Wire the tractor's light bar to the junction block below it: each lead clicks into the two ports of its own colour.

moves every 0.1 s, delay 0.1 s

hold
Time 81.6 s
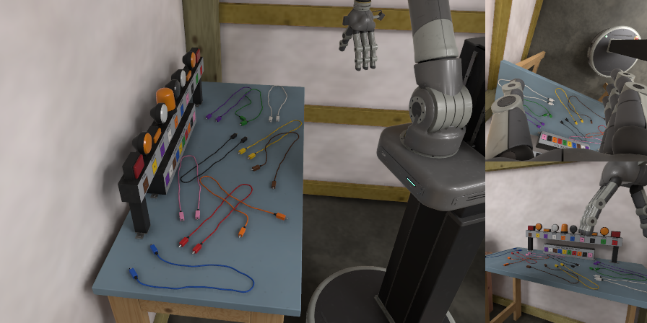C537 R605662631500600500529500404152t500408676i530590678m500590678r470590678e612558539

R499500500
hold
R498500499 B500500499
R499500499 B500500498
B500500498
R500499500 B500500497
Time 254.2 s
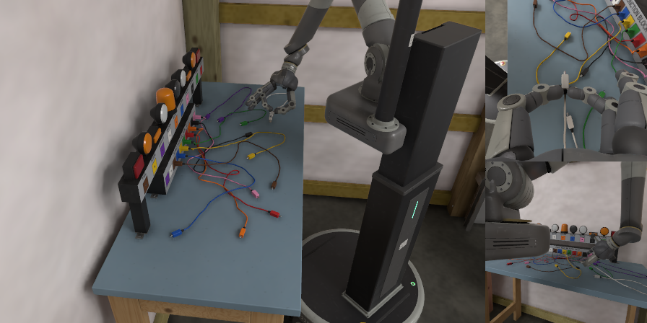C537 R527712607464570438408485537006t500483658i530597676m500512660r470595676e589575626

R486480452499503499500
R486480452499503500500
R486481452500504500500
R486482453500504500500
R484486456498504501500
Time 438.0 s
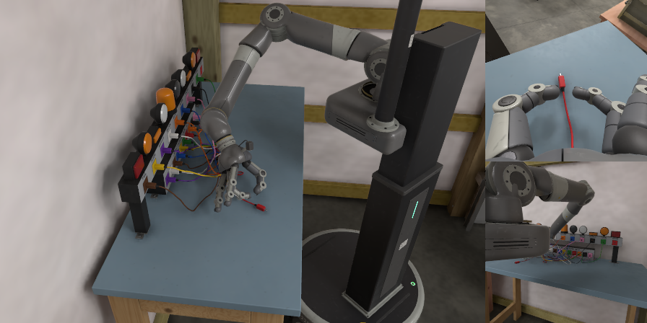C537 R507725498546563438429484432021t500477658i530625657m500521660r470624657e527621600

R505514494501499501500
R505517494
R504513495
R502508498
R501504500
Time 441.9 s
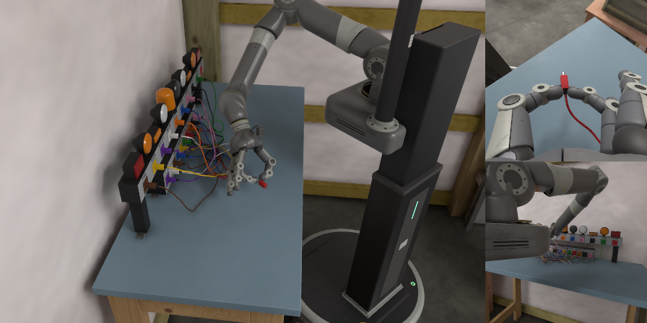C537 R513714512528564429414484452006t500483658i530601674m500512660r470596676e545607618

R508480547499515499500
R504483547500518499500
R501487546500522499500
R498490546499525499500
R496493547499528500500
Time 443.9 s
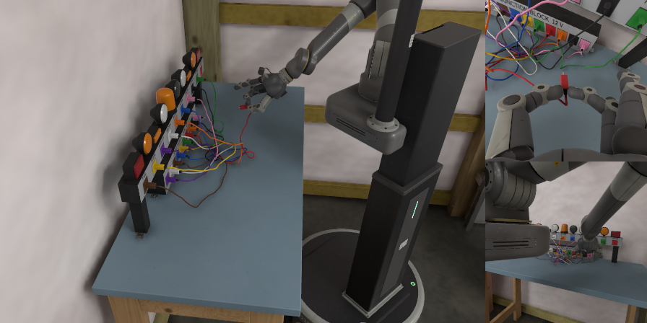C537 R502707616423564502489485598006t500483658i530600674m500512660r470594676e631606644

R490505539501517500500
R489505538501515500500
R490506538501515500500e492515506
R491506535500514500500
R492504531500513501500
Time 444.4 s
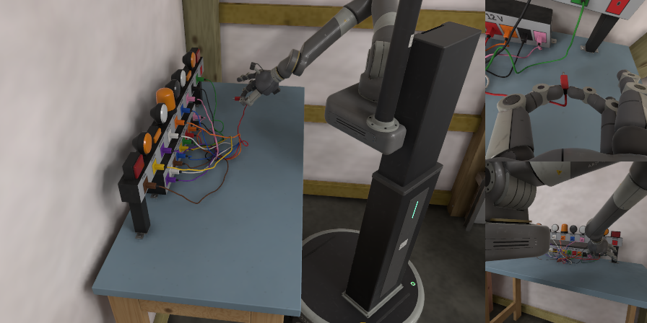C537 R497710637427564524519485597006t500483658i530600674m500512660r470594676e626613647

R493503524501510500500
R495502515501506500500
R498501509501503500500
hold
R500500501500501500500
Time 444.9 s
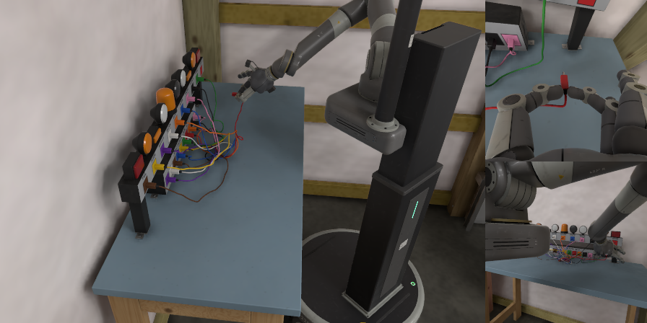C537 R495711646430564532529484594006t500483658i530600674m500512660r470594676e623615648

hold
hold
hold
hold
R497495502
R494488506
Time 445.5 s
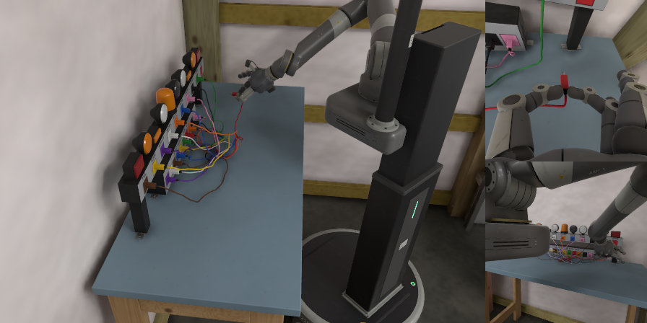C537 R495711646430564533530484594006t500483658i530600674m500512660r470594676e623614648

R489479511500499500500
R484472515
R478468520500499499500e483466490
R472467523e478466488
R467473523500499500500e472472489
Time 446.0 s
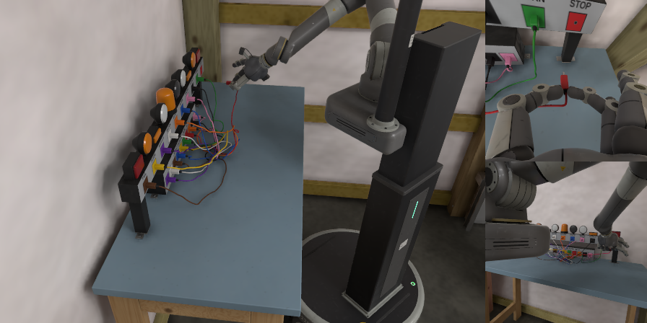C537 R486697654430564532528484595006t500483658i530600674m500512660r470594676e615598643

R466482520500498500500
R469492516
R474500511501499500500
R482504506
R490504503
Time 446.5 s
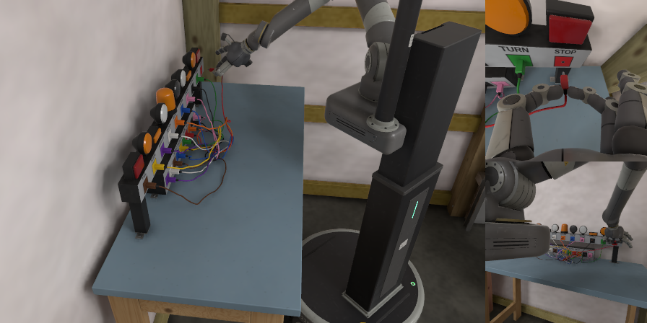C537 R469691663429564530526484595006t500483658i530600674m500512660r470594676e600593640

R496502501
hold
hold
hold
R498500501500499501500
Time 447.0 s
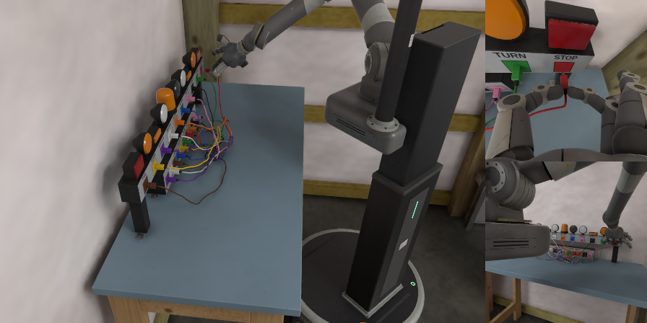C537 R467692663429564530526484595006t500483658i530600674m500512660r470594676e599594641

R495501502500498502500
R493501503500498503500
R492501502500497503500
R494501501501497505500
R497501500502497507500
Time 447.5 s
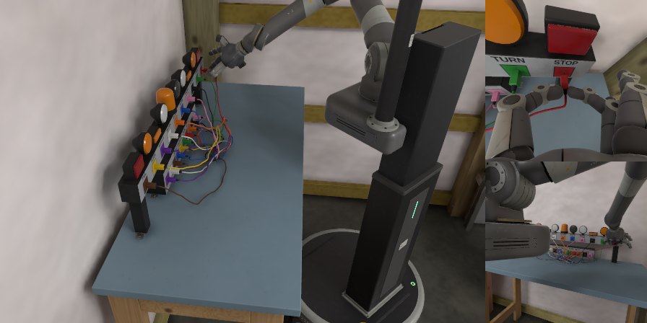C537 R463692664425560527523485596006t500483658i530600674m500512660r470594676e601601644

R499500501501498506500
hold
hold
hold
R497500500t500512493i500499500m500483490r500501500
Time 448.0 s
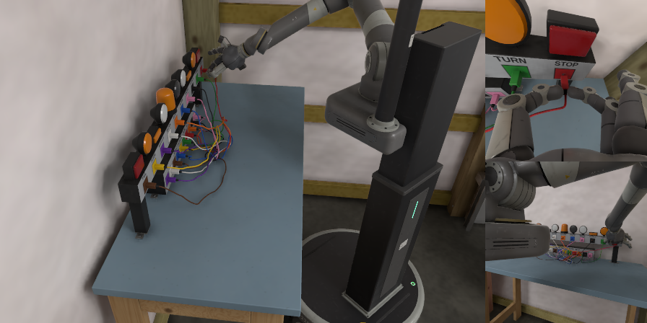C537 R463692664421556526522485596006t500483658i530600674m500512660r470594676e605608647

R495500499t500514491m500480488
R493501499500499500500i500498500m500479487
R491501499i500497501
R491502500500499500500i500496502
R492502499
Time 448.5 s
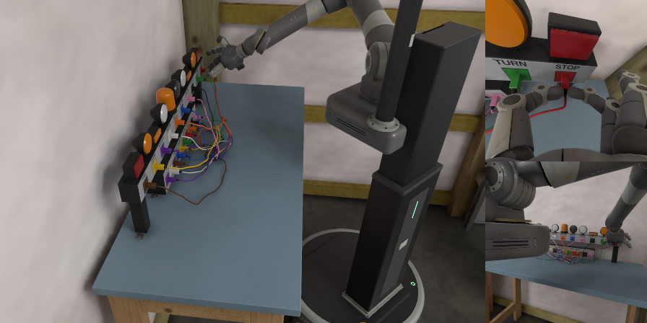C537 R462692664421555526521485597006t500483658i530596675m500513660r470595676e603608647

hold
R492502499
R492502499500499500500
hold
hold
R496501499500500499500t500510494m500483490
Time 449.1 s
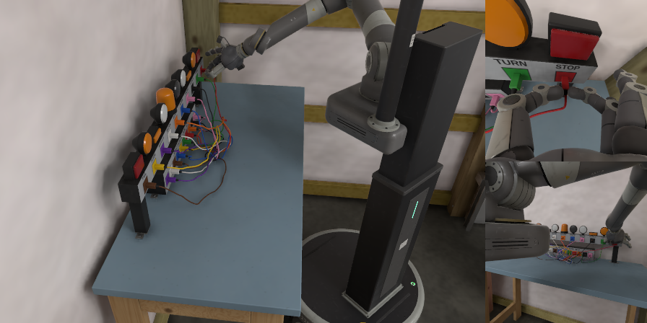C537 R461692664420555525520485597006t500484658i530595677m500513660r470595676e603608647

R500500499t500503498m500494497
R500500499t500499500m500501500
R501500500t500498500m500502500
R504496499t500496500m500503500
R509491499t500495500i500502499m500506500r500502499
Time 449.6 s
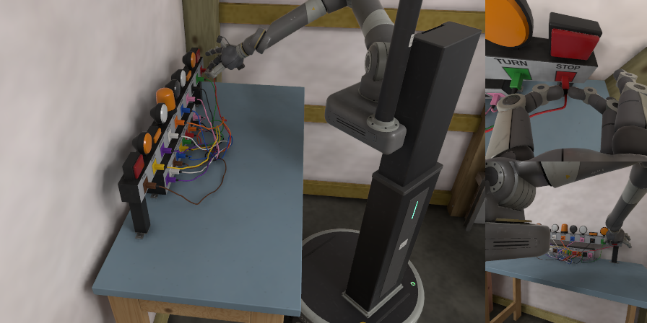C537 R462692664421556525520485597009t500482658i530595677m500514660r470595676e604606646

R518484498t500494500i500516491m500507500r500514492
R525478497i500519489m500506500r500517491e525480493
R532475496i500519488r500522487
R538474495i500516489r500517489
R542475494i500512491r500512491
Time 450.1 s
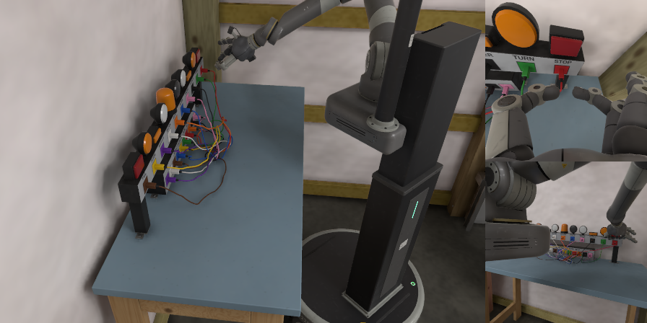C537 R478680662421556526520485597021t500477657i530616664m500521660r470618663e619594641

R542476494i500508493r500506495
R533482496i500503497
R522489497i500504496r500502498
R510495499i500503497
hold
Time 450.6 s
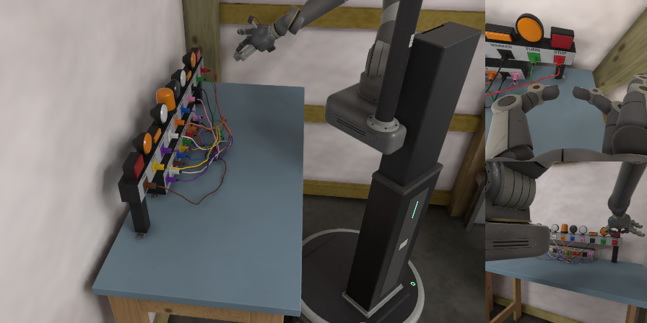C537 R493671660421556525520485597022t500476658i530621661m500521660r470623659e633584633

Ri500503497r500502498
R500500500i500503497r500503497
Ri500503497
hold
Ri500503497
Ri500503497r500504496
Ri500504497
Ri500505496
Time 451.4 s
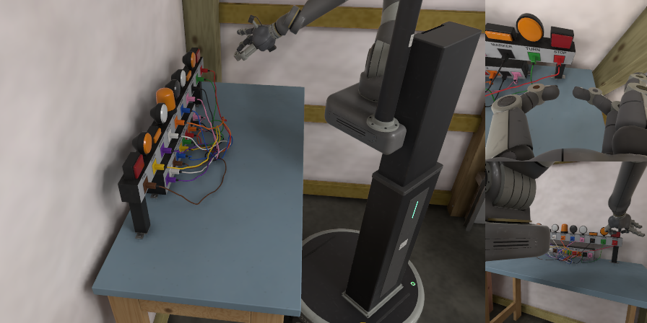C537 R493671660421556525520485597022t500476658i530616664m500521660r470622659e633584633

hold
Ri500505496
Ri500505495
Ri500504496
hold
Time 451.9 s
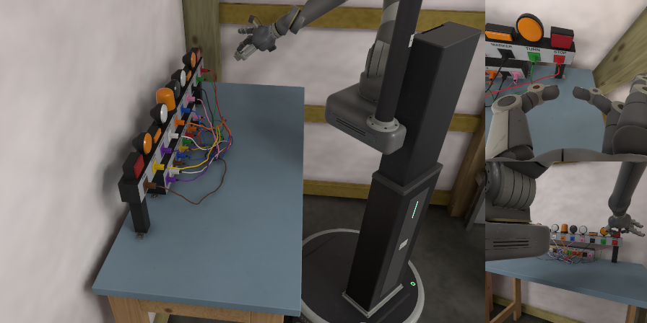C537 R493671660421556525520485597022t500476658i530623659m500521660r470622659e633584633

hold
hold
hold
hold
hold
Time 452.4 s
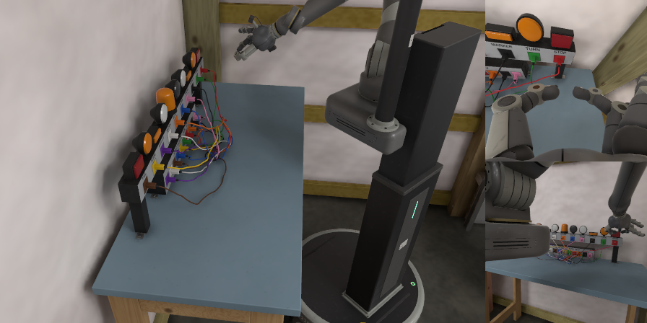C537 R493671660421556525520485597022t500476658i530624657m500521660r470622659e633584633

done
